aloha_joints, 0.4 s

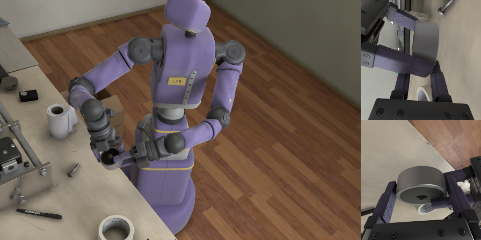R joints 41 56 -12 102 79 -101 30, 387 -258 115, 19 34 -92, 8 93 36, 68. L joints 62 -8 -59 64 81 -43 54, 410 -234 116, 9 -92 -38, -14 36 -92, 26. Torso joints 269. Camera 1186 -302 1063, -70 21 -69, 13 98 16
[1.089, -0.141, -1.021, 1.112, 1.408, -0.744, 0.940, 0.38, 0.715, 0.970, -0.205, 1.776, 1.381, -1.760, 0.532, 1.00, 0.269]

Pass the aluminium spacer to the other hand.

[1.090, -0.140, -1.020, 1.116, 1.408, -0.743, 0.944, 0.00, 0.759, 1.105, -0.235, 1.815, 1.518, -1.741, 0.574, 1.00, 0.268]
